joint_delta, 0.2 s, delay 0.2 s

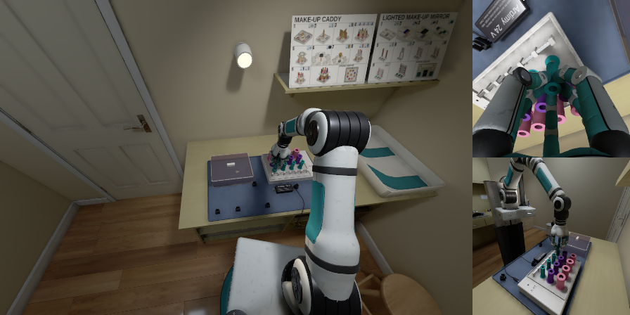R joints -5 40 93 -1 46 -10, 644 50 136, 1 -1 -100, 96 28 1, 18, tips 0 -15 147, 16 -5 146, 11 15 147, -10 14 147, -14 -4 146. Torso joints 745. Base. Camera 20 199 868, 64 10 -76, 16 -99 0

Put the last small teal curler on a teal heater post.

R500520503499473500485t500514492i482506490m487484489r512483488l517506489 B500500500
